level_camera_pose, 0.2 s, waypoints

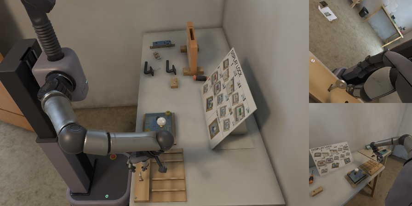R -137 866 510, -7 100 1, -100 -7 4, 24, tips 12 21 104, 19 57 105, 5 58 105, -8 34 55. Base. Camera 1778, -6 70 71, 100 9 0
R466716377493600501400493504024t500500500i500500500m500500500r500500500 B500500500

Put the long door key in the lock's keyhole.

R466717377493600500400493504025t500499500
